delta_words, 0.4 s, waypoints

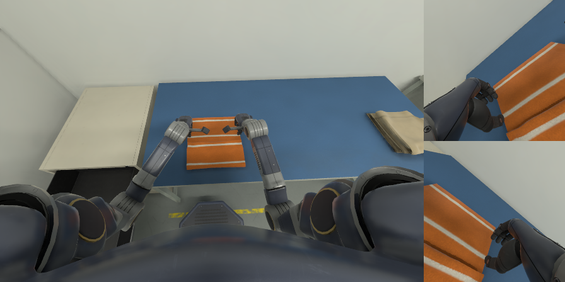R 137 619 429, -1 99 13, -6 -13 99, 38, tips 15 20 125, 21 73 125, 4 73 125, -12 74 122, -28 75 109. L -115 619 415, -1 99 13, 3 13 -99, 38, tips 15 -20 125, 21 -73 125, 4 -73 125, -12 -74 122, -28 -76 110. Base. Head -3 60. Camera 904, 0 87 49, 100 0 0

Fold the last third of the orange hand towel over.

R left 5 down 26 away 117 tipnear 8 cw 1 close 2t500502500i500498500m500498500r500499500l501499500 L left 7 down 24 away 117 tipnear 7 ccw 1 tipright 1 close 3t500498500i500502500m500502500r500501500l500501500 B500500500
